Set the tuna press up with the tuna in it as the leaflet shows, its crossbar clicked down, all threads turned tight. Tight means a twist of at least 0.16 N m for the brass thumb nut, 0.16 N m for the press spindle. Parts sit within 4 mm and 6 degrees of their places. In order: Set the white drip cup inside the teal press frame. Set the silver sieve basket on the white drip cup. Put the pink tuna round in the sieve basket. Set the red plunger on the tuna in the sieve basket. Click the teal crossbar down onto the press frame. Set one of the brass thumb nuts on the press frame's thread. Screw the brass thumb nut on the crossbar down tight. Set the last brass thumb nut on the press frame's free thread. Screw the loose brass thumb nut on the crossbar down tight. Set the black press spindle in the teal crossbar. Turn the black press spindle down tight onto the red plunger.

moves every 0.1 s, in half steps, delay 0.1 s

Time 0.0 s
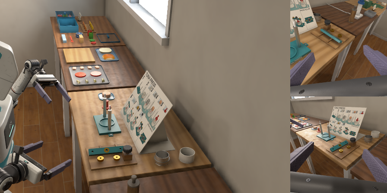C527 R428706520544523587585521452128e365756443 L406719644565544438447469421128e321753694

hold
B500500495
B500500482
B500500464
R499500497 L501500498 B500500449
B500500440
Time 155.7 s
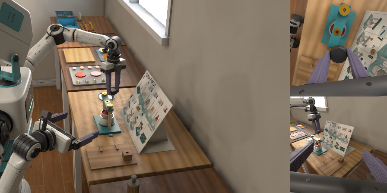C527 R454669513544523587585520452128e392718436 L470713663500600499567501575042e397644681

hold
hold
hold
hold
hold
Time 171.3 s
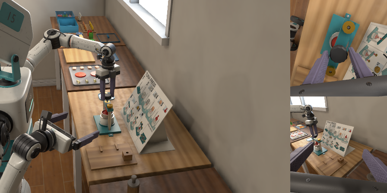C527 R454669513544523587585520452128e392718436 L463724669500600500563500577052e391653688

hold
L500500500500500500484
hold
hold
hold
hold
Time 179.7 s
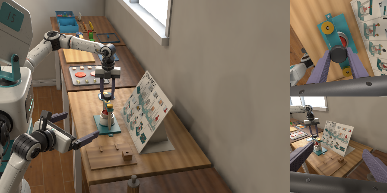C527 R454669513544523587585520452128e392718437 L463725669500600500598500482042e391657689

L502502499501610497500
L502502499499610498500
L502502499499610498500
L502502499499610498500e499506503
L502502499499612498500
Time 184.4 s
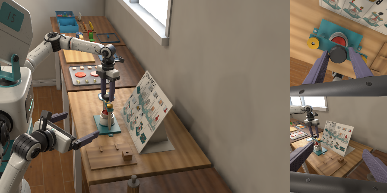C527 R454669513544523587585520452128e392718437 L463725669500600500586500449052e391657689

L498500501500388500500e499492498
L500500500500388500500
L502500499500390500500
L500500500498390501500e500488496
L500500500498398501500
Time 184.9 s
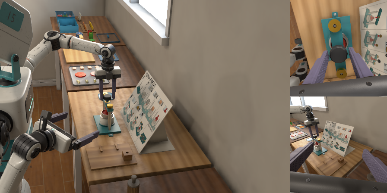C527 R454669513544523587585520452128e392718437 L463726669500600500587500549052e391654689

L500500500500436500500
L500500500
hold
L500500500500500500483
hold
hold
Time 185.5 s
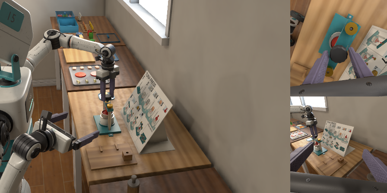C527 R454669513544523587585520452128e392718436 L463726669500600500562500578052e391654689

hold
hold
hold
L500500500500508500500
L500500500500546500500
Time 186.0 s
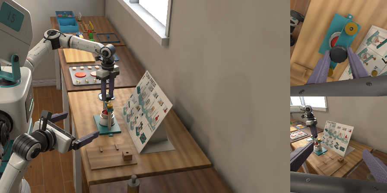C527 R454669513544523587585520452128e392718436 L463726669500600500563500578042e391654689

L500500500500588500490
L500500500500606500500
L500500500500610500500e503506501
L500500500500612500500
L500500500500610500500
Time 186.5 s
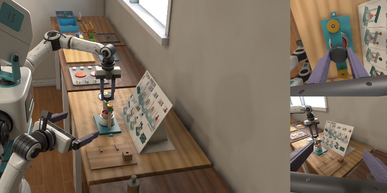C527 R454669513544523587585520452128e392718437 L463726669500600500600500503042e391656689

L500500500500610500500e500502500
L501500502500610500500
L503500501502610499500
L503500501499612498500
L502500499499612498500e499504503
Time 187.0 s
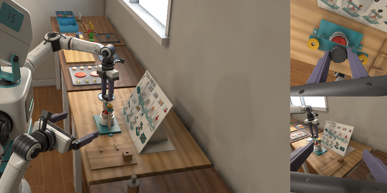C527 R454669513544523587585520452128e392718436 L463726669500600500553500415042e391658690

L502500499501610497500
L504500498499610498500
L504500498499610498500
L504500498499612498500e498502501
L503500497499612498500
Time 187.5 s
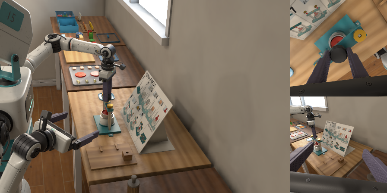C527 R454669513544523587585520452128e392718437 L463726669500600500454500411042e391659690

L503500497499610498500
L503500497499610498500
L503500497499612498500
L503500497497612499500e500500500
L500500496497610499500
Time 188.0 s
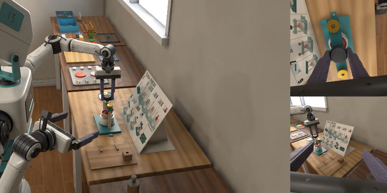C527 R454669513544523587585520452128e392718437 L463726670500600500400500496042e391661690

L500500496500610500500
L500500496500612500500
L500500496498612501500
L498500496498610501500e500500500
L498500496500604500510
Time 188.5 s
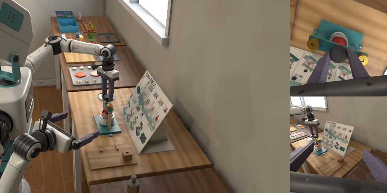C527 R454669513544523587585520452128e392718436 L463726669500600500447500585042e391662691

L498500496500566500500
hold
hold
hold
hold
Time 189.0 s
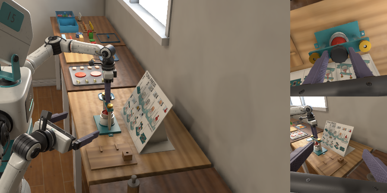C527 R454669513544523587585520452128e392718436 L463726669500600500483500599052e391662691

L501500502500454500500
L500500500498408501500
L500500500498390501500e499492498
L500500500500390500500
L500500500500390500500
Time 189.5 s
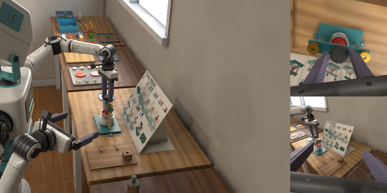C527 R454669513544523587585520452128e392718436 L463726669500600500426500568052e391661690

L500500500500390500500
L500500500500388500500e497490499
L500500500500390500500
L500500500500390500500
L500500500498390501500
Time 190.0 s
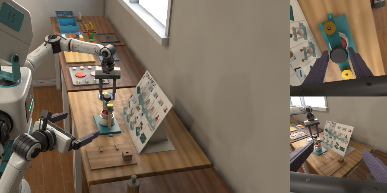C527 R454669513544523587585520452128e392718436 L463726669500600500404500471052e391660690

L500500500498390501500
L500500500500390500500e499492498
L500500500500390500500
L500498500500390500500
L500500500500388500500
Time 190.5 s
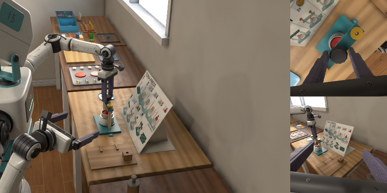C527 R454669513544523587585521452128e392718436 L463726669500600500488500401052e391659690

L500500500500388500500e499490498
L500500500500390500500
L500500500500390500500
L500502500500390500500
L500500500500390500500e500488496
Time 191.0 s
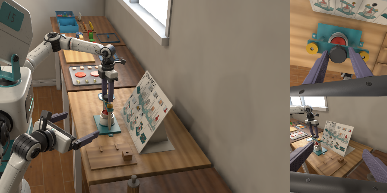C527 R454669513544523587585520452128e392718437 L463726669500600500573500432052e391658690

L500500500500390500500
L500498500500390500500
L500500500498390501500
L500500500498390501500e501490497
L500500500500388500500
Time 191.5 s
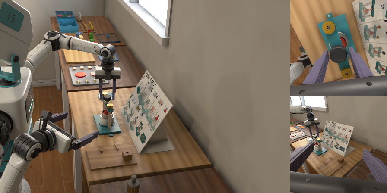C527 R454669513544523587585520452128e392718436 L463726669500600499596500529052e391655689

L500500500501396502500
L500500500500436500500
L500500500500478500500
hold
L500500500500502500484
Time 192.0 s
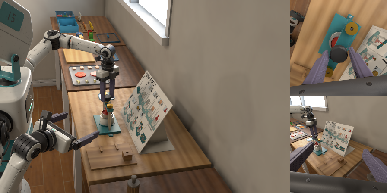C527 R454669513544523587585520452128e392718437 L463726669500600500562500579052e391654689

hold
L500500500500500500500
hold
hold
hold
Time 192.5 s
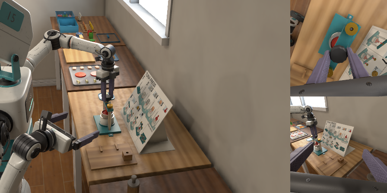C527 R454669513544523587585520452128e392718437 L463726669500600500562500578043e391654689

L500500500500508500500
L500500500500544500500
L500500500500584500490e500502500
L500500500500602500500
L500500500500606500500
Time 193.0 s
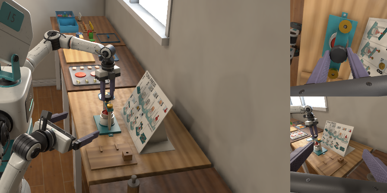C527 R454669513544523587585520452128e392718436 L463726669500600500589500545042e391655689

L500500500500606500500
L500500500500606500500
L500500500500606500500e500500500
L502500499500606500500
L502500499500606500500
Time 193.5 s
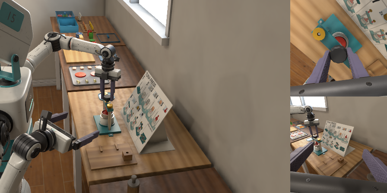C527 R454669513544523587585520452128e392718436 L463726669500600500586500449042e391657689

L502500499499606498500
L502500499499606498500
L502500499500606500500e500502500
L502500499499606498500
L502500499499606498500
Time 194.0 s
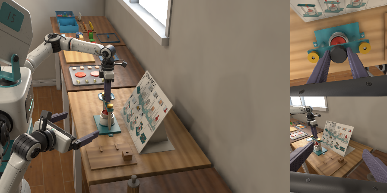C527 R454669513544523587585520452128e392718436 L463726669500600500504500400042e391659690

L502500499500606500500
L501500497499606498500e501504502
L501500497499606498500
L501500497500606500500
L501500497500606500500e500502500
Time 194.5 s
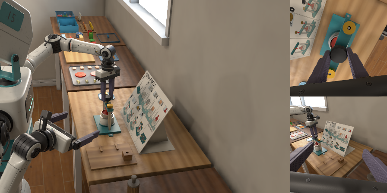C527 R454669513544523587585520452128e392718437 L463727669500600500418500443042e391661690

L501500497499606498500
L501500497500606500500
L501500497500604500500
L501500497499592498500e500500500
L501500497500578500500
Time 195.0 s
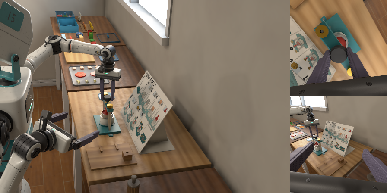C527 R454669513544523587585520452128e392718436 L463727669500600500406500534043e391661691

L502500499500564500500
L502500499500546500500
L502500499500530500500
hold
hold
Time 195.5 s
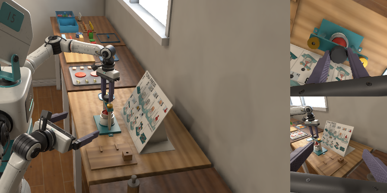C527 R454669513544523587585520452128e392718436 L463727669500600500426500568043e391662690

L502500499499506498514
hold
hold
hold
hold
hold
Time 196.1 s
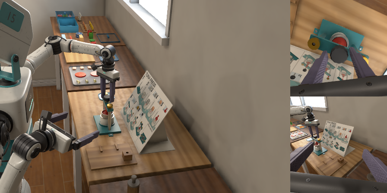C527 R454669513544523587585520452128e392718436 L464727669500600500428500569056e391662691

hold
hold
L499478503
L497454508500492500507
L491444532501466502500
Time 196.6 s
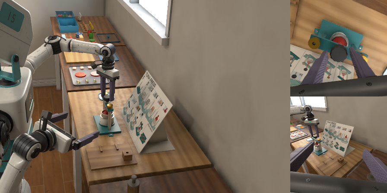C527 R454669513544523587585521452128e392718436 L463722670501600500427501568056e391661691

L485448558501438502514
L477456576500422500500
L474464584500418500506e467490509
L475472586500420500500
L477480581500426500503
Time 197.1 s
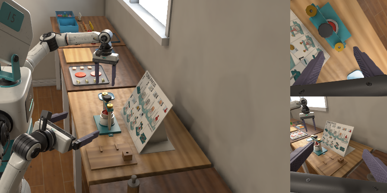C527 R454669513544523587585520452128e392718437 L457710690501600499400501505076e384659693

L479488565501442502500
L487490547501458502500
L495494524502478499500
L499498507502494499500
hold
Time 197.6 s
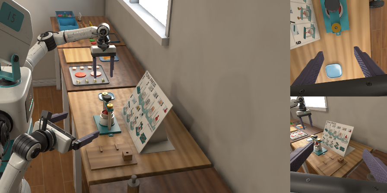C527 R454669513544523587585520452128e392718437 L454708700500600499404500472079e382659693

hold
hold
hold
hold
hold
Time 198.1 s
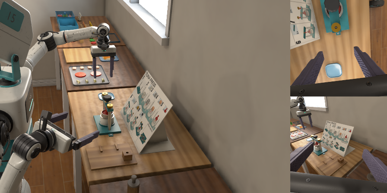C527 R454669513544523587585520452128e392718437 L454708700500600500404500472079e382659693

hold
hold
hold
hold
hold
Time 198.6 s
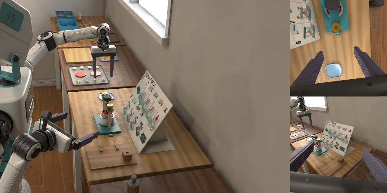C527 R454669513544523587585520452128e392718437 L454708700500600500404500472079e382659693

done
